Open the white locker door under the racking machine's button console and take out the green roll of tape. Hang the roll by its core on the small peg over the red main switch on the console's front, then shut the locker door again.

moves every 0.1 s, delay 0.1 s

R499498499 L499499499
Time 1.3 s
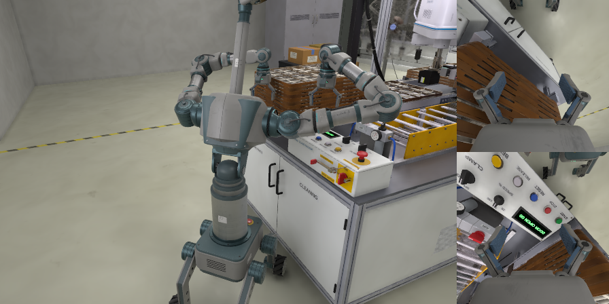C526 R600607582500600499408500540096e637590522 L541616646500600500408500540096e463574663

B499502498
B495506494
B489513488
L496497499 B483520482
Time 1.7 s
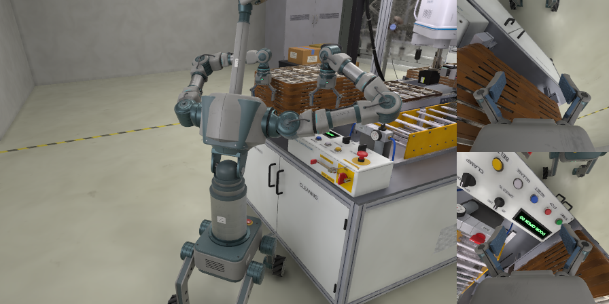C526 R598608579499600499409500542096e634590519 L540616644500600499409500542096e462574663

B479526477
B475532471
R497498501 B470537466
B466542462
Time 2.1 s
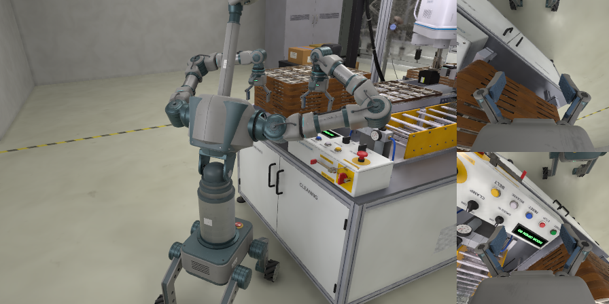C526 R583607566499600499413500549096e614589503 L531616636500600499413500549096e454574661

B464545458
B462549455
B459552453
B458554451
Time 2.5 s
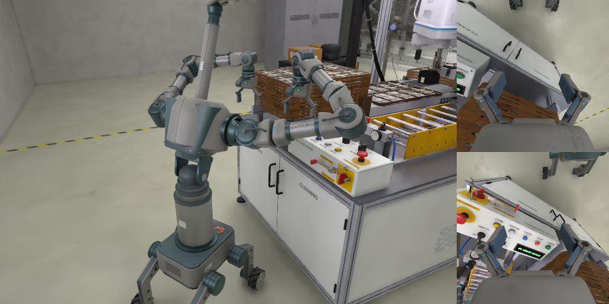C526 R559607547499600499420500561096e582589481 L517616623500600500421500561096e445574659

B457555449
B457556449
B457555450
B458554451
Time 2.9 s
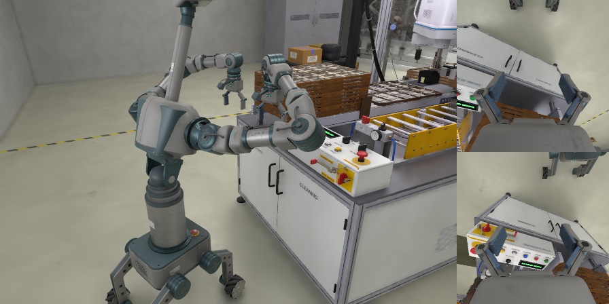C526 R529607530499600499431500572096e541589462 L499616612500600500431500572096e433574658

B460552453
B462549456
B465545459
B468540463
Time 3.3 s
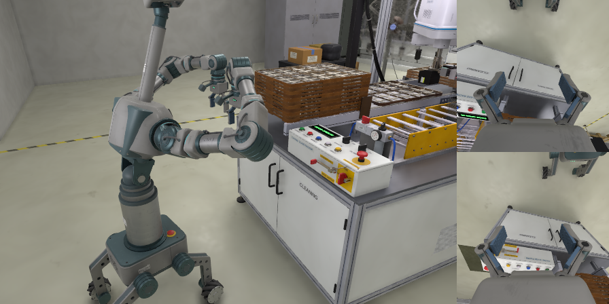C526 R500607520500600499441500581096e503590450 L481616605500600500441500581096e423574659

B471535467
B475530472
B480525478
B486518483
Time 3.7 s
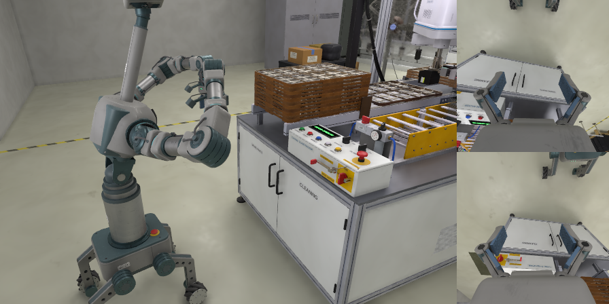C526 R481607515500600500448500586096e478590444 L470616601500600500449500586096e417574660

B491512489
B496505495
hold
hold
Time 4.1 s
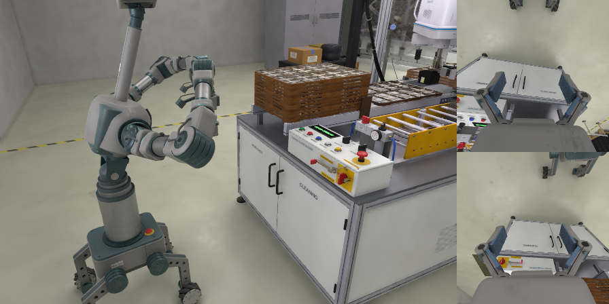C526 R477607514499600499450500587096e472590444 L467616601500600499450500587096e416574660

hold
hold
hold
hold
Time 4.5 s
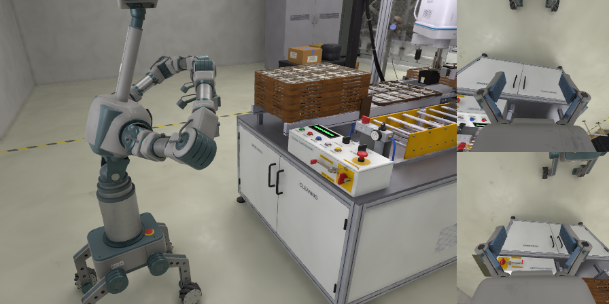C526 R477607514499600500450500587096e472590444 L468616600500600500450500587096e416574660

hold
hold
hold
hold
R499503501e503506502 L499503501e507514501
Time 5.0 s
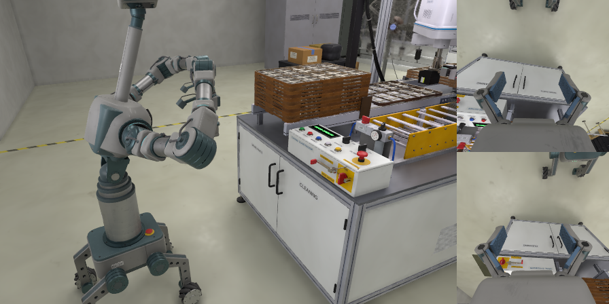C526 R477607514499600499450500587096e472590444 L468616600500600500450500587096e416574661

R500510501e505513503 L500512501e515532504
R502520503499500502500e507520503 L501521502500500501500e519545505
R505530505498500504500e509525505 L501525501499500501500e519548505
R507537505497500505500e512529506 L499527500e519548504
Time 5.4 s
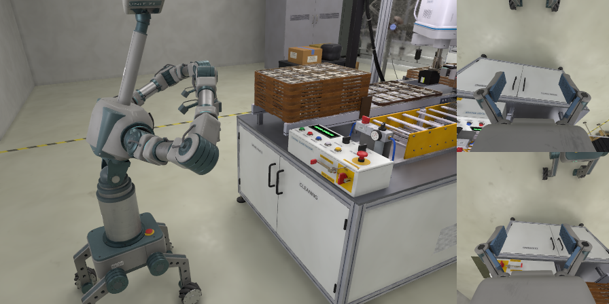C526 R478617515496600498450500587096e475598445 L468625601499600499450501587096e422591663

R507532505497500505500e512526506 L499522500e516539503
R506528504497500504500e511524507 L498518500e514533501
R505529504497500504500e511525507 L498518500e514534501
R506531505497500505500e512526507 L498518500e515535500
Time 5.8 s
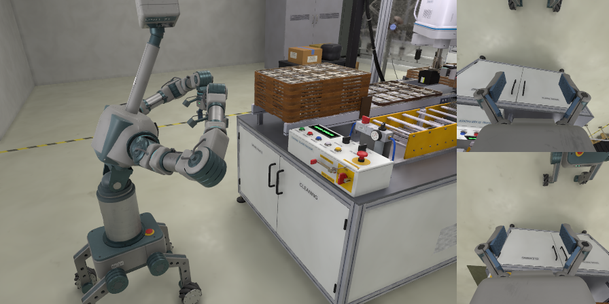C526 R482632517489599493450500587096e480609448 L468635601499600498450501587096e428607665

R505527504498500505500e511525507 L498515500501500500500e514532499
R503518502499500503500e509521506 L497508499501500499500e513526498
R500507501e506511504 L496500499e510516498
hold
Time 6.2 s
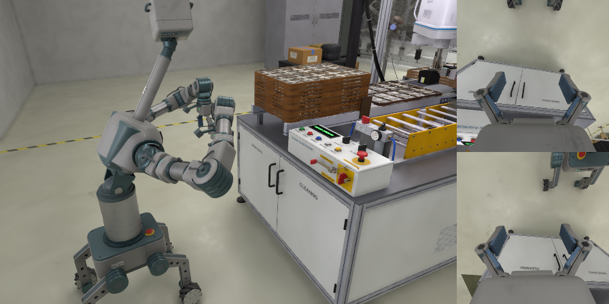C526 R484640518484598491450500587096e483618450 L468639601500600499450500587096e433617665

hold
hold
L500501500500500500500
R500501502
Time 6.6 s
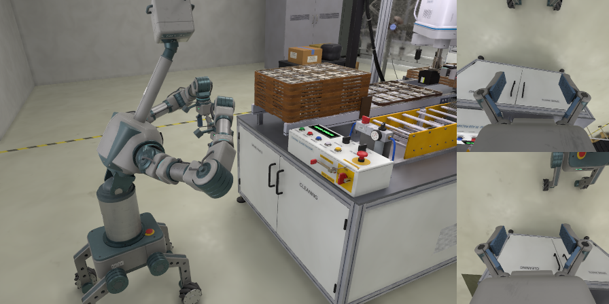C526 R484640518484598491450500587096e483617450 L468639600500600500450500587096e433617665

R502505507503504502500
R507511515506509504495e505509502
R514520527511515507500e507517501
R519528538516520511491e508522501
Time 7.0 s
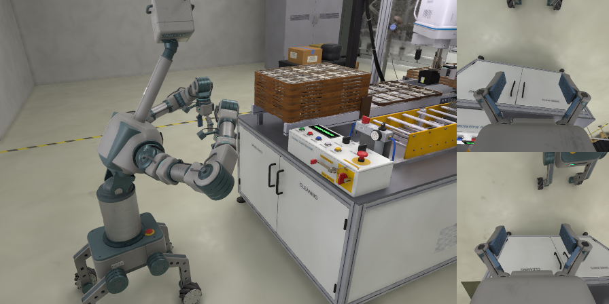C526 R487646525477597502462489592091e485621450 L468639600500600500450500587096e433617665

R524533544519524513500
R526534547521525514496
R525533548522524515500
R525532549522523516496
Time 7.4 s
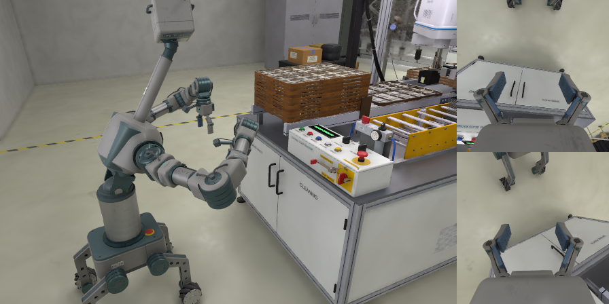C526 R498661545464584539501458591083e486629451 L468639600500600500450500587096e433617665

R526531550522523516500
R527530551522524515495
R529530550521526515500e512513512
R530530547520528515494e514516516
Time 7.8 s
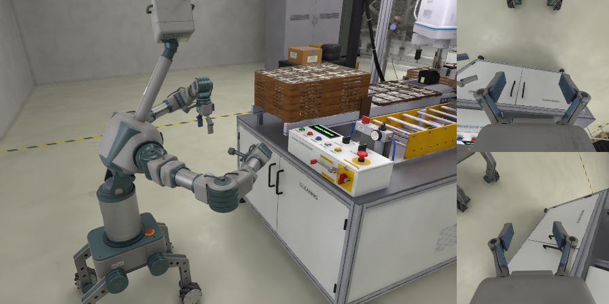C526 R509675567465557574543439567074e491634455 L468639600500600500450500587096e433617665

R531531543518531515500e513520516
R531533540514534515495
R530532536510536515500
R528532533508536516495
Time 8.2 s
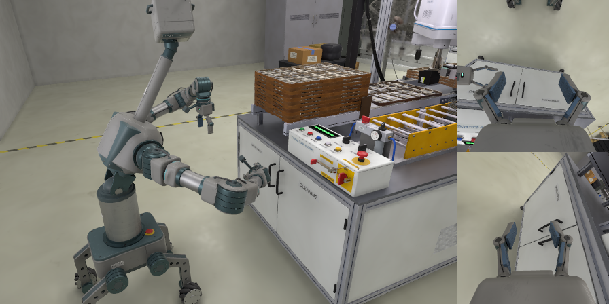C526 R522689585496535593580445525063e497643463 L468639600500600500450500587096e433617665

R527530531506536516500
R527528529505537516496
R526524527506537515500
R524522524507537513496e507542539
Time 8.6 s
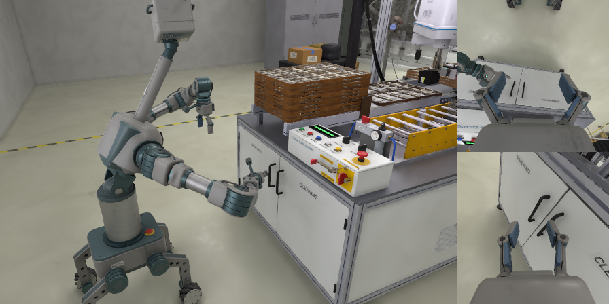C526 R534702597537532587591466474054e502656476 L468639600500600500450500587096e433617665

R520519520509537512500e503545541
R516517516511537511500e499543544
R511513511512536509500e495540544
R506511506512533508496e492536541
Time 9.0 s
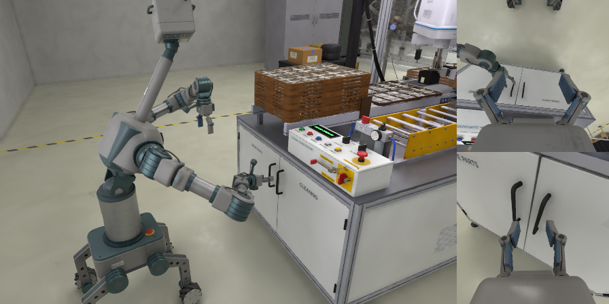C526 R542711604572531562568488427050e501673493 L468639600500600500450500587096e433617665

R502509502510525506500
R500505501507517503500
R499500500503509501500
hold
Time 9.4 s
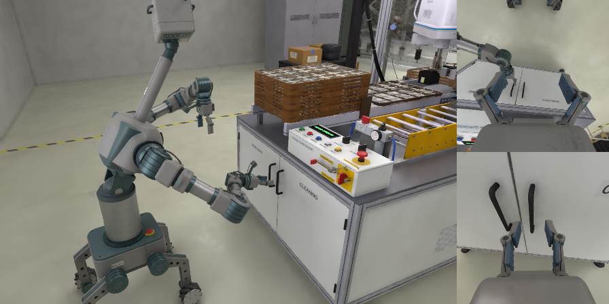C526 R543714605584530544546500411046e499681502 L468639600500600500450500587096e433617664

hold
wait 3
R499497501
R499496501
hold
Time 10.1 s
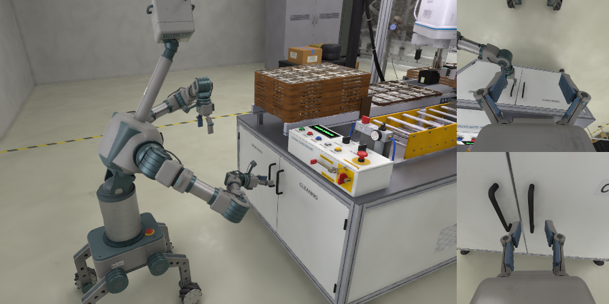C526 R543713605585530544546500411046e499681502 L468639600500600500450500587096e433617664

hold
hold
R505501504501500500497
R513504508501500500491
R522508513500500501500
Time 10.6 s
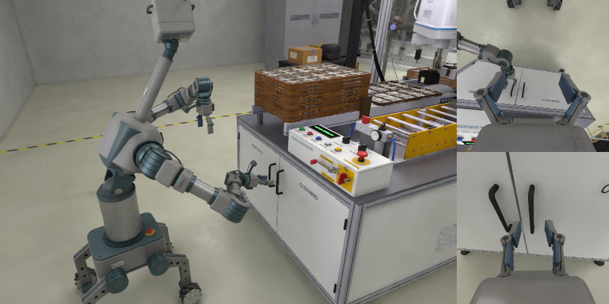C526 R544714606585530544546500411039e499682504 L468639600500600500450500587096e433617664

R527509516500500501493
R526508515
R522507512500500500496
R516504508
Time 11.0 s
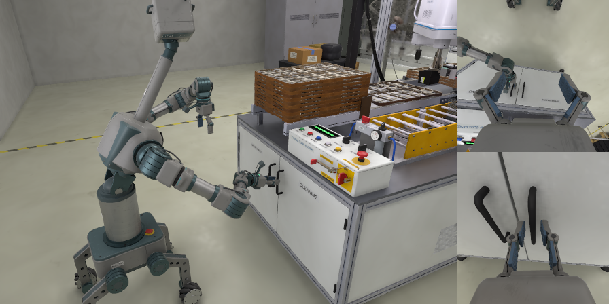C526 R556719612584531544546501411027e499682512 L468639600500600500450500587096e433617664

R510502506
hold
hold
hold
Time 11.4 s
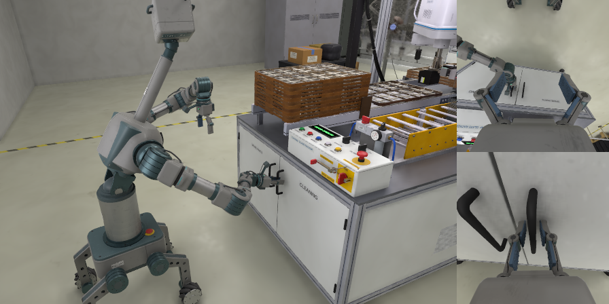C526 R559721615584531544546501411026e499682515 L468639600500600500450500587096e433617664

R500498500500500500474
hold
hold
hold
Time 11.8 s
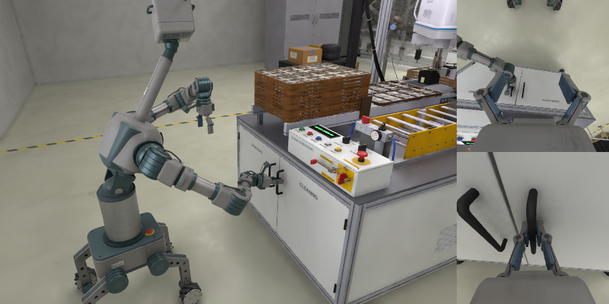C526 R560721615584531544546501411011e499682515 L468639600500600500450500587096e433617664

hold
hold
R496497498499500499500
R493497496
R487497493498499498500
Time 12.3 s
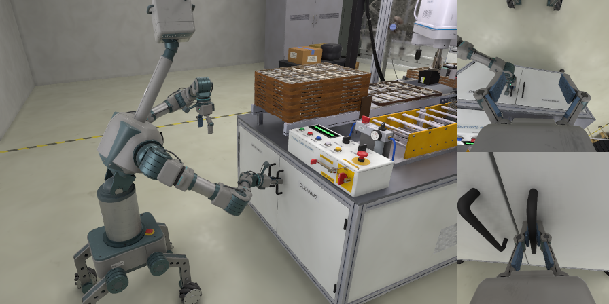C526 R559721614584531544546502411011e499682514 L468639601500600499450500587096e433617664

R479497488498498498500
R469497482498498498500e498502479
R464498478499498498500e497502475
R460498473499497497500
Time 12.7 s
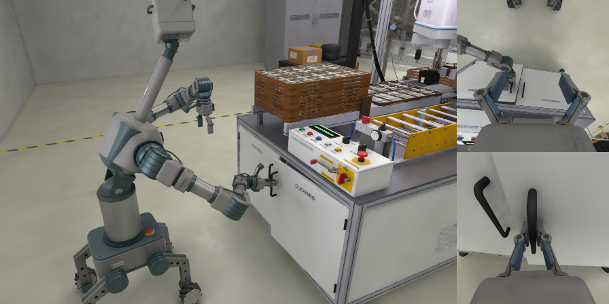C526 R547720608582531547550501413011e498683504 L468639600500600499450500587096e433617664

R458498469499497497500
R458499466499497497500
R460499464499497497500
R461500462499497497500e490497465
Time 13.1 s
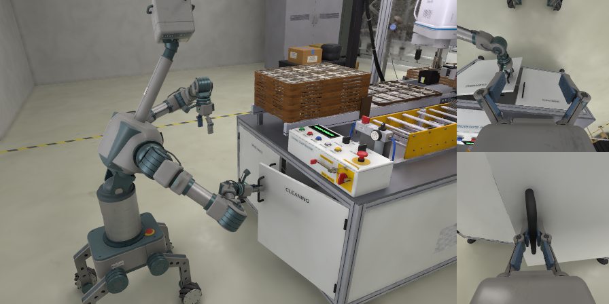C526 R529720593580529552555501416011e494683488 L468639600500600499450500587096e433617664

R463500460499497497500
R465500459499497497500
R467501457499497497500
R469501455499496498500
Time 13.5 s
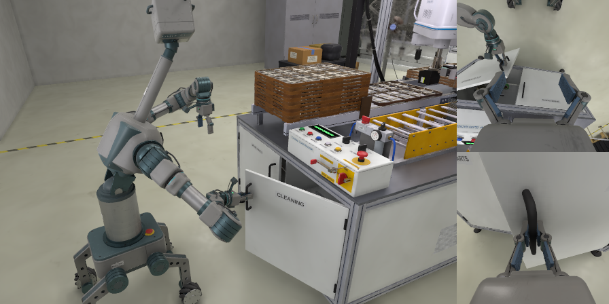C526 R513720575577527557559501420011e488679470 L468639600500600499450500587096e433617664

R471501453498496498500
R473502452498497498500
R475502451499497498500e484472467
R478502449499497498500
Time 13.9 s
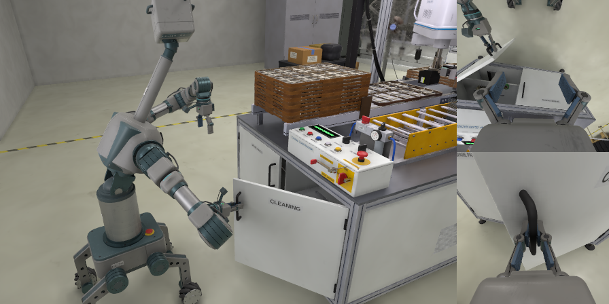C526 R502719555573526562565501424011e480667452 L468639600500600499450500587096e433617665

R480502448498497498500
R482503447498496498500
R485503447498496499500
R487503446497496499500
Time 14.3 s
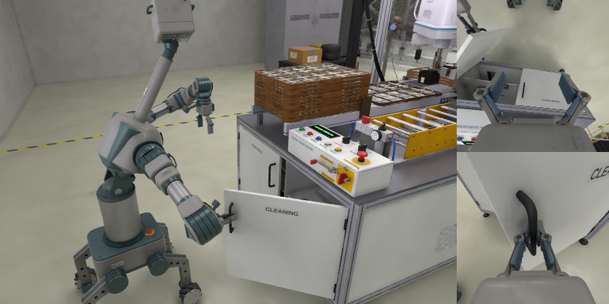C526 R495719532569526567570501428011e472649440 L468639600500600499450500587096e433617665

R490503445497496499500
R493503444497496499500
R495503444497496499500
R498503444497496499500
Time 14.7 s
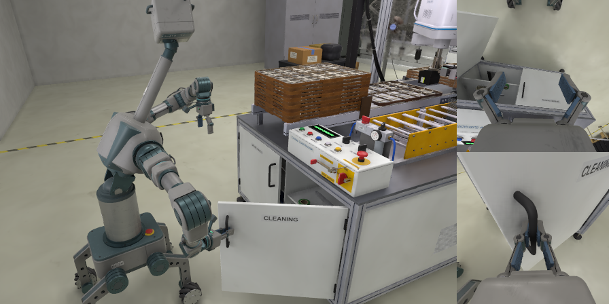C526 R492719509564527572575501434011e467632436 L468639600500600499450500587096e433617665

R500503444498496499500
R503503444498496499500e494487498
R506502444497496499500
R509502444497496499500
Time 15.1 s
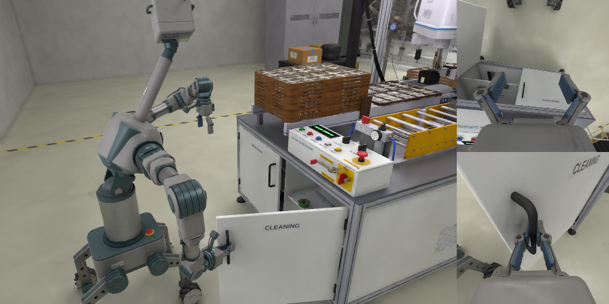C526 R494719485557528577580501440011e464624435 L468639600500600499450500587096e433617665

R511502446498496499500
R513502448498496499500
R515501451498497499500
R514501457498497499500
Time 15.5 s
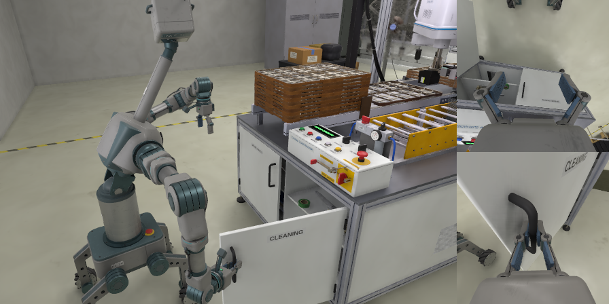C526 R500720463551530581584501446011e465625436 L468639600500600499450500587096e433617665

R512501465498498498500
R508501476498499498500
R504501485
R500500492
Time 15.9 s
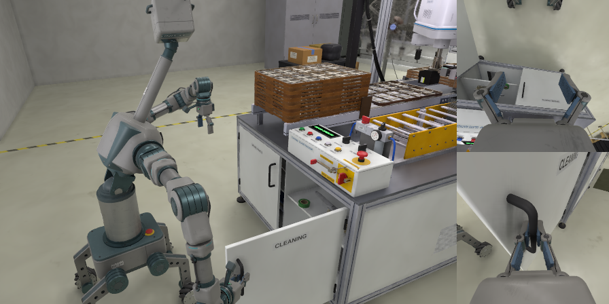C526 R505720452548531582586501449011e466628436 L468639600500600499450500587096e433617665

hold
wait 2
R499498500500500500500
hold
hold
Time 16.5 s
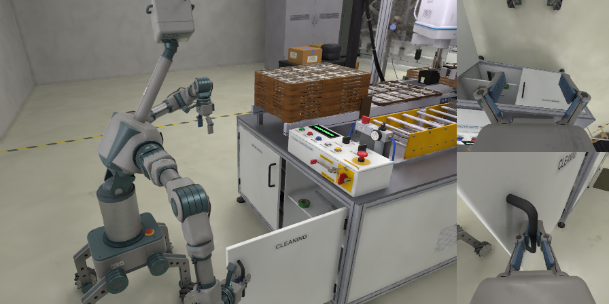C526 R505720452548531582586501449011e466628436 L468639600500600500450500587096e433617665

hold
R499498500500500500500
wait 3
R499498501500500499519
hold
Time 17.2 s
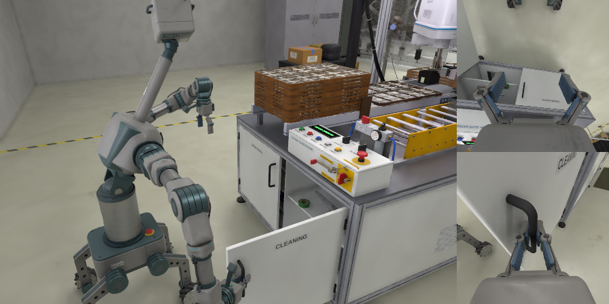C526 R505720452548531582586501449015e466628436 L468639600500600500450500587096e433617665

hold
R499498500
R498498499
R495498493499500498500
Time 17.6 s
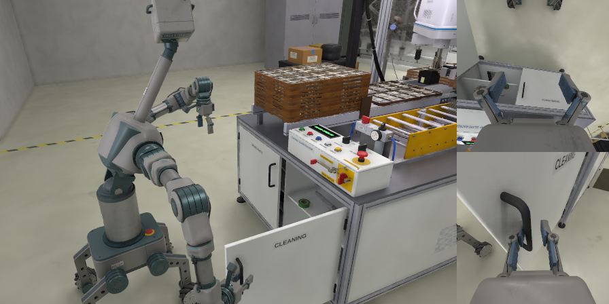C526 R505720452548530582586501449030e466628436 L468639600500600500450500587096e433617665

R490497487
R483494481499501499500
R476492478
R466493482498503500500
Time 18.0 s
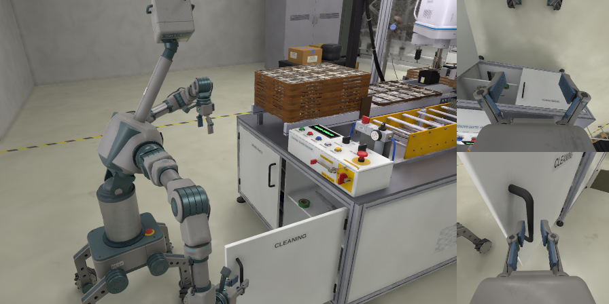C526 R499718444550531581585499448030e466629436 L468639600500600500450500587096e433617665

R458496490498505501500
R455497501498506501500
R458498513499507501500
R468498528501508500500
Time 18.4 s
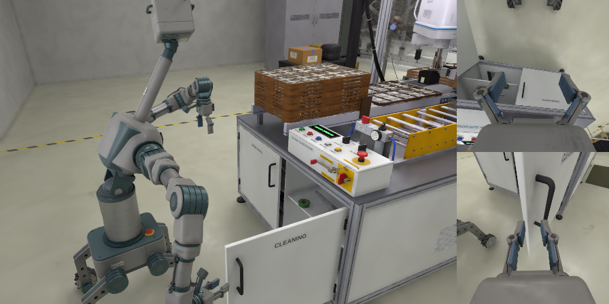C526 R481717444557534575580498440030e466627436 L468639600500600500450500587096e433617665

R479499541502508498500
R487499549503507497500
R494498551504507497500
R505498550504507497500
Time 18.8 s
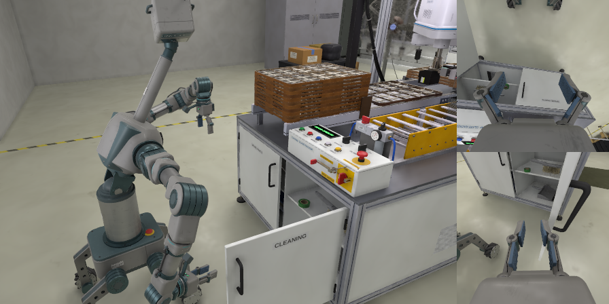C526 R474717463567529568572498430030e466626436 L468639600500600500450500587096e433617665

R516499547503507498500
R529499543502506498500e496499498
R537498540502506498500
R540498539502506498500
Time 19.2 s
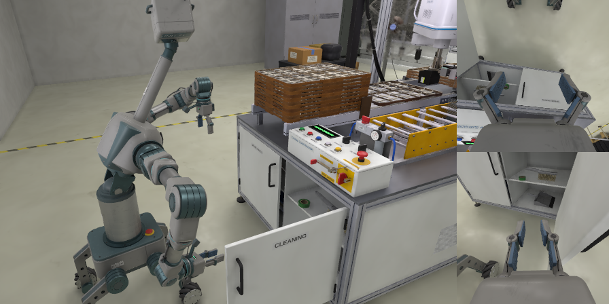C526 R485717482575525561564498423030e465627435 L468639600500600500450500587096e433617665

R540498538501506498500
R541498539501506498500
R541498539502507498500
R541498539502507498500
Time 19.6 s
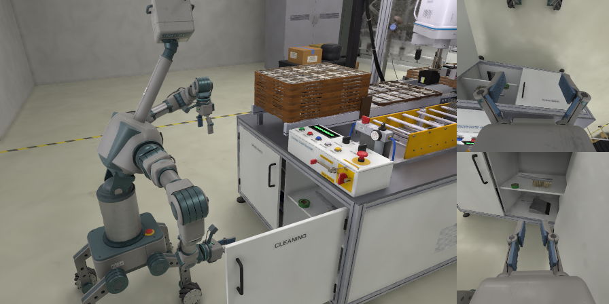C526 R503718498581522554556498417030e467633436 L468639600500600500450500587096e433617665

R541497539501507498503
R541497538501507498503
R541497538501506499500
R540497537501506499500
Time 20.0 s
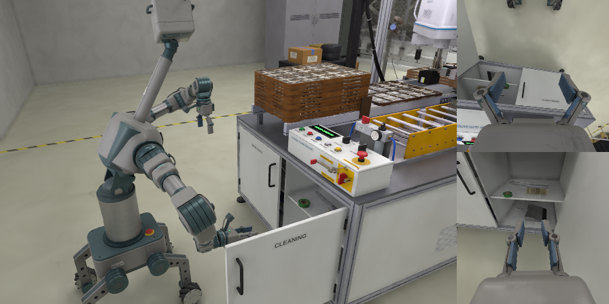C526 R522718516587519545546498411033e472644439 L468639600500600500450500587096e433617665

R536497534502506498500
R527497526501505498500
R517496516501503499500
R508496508
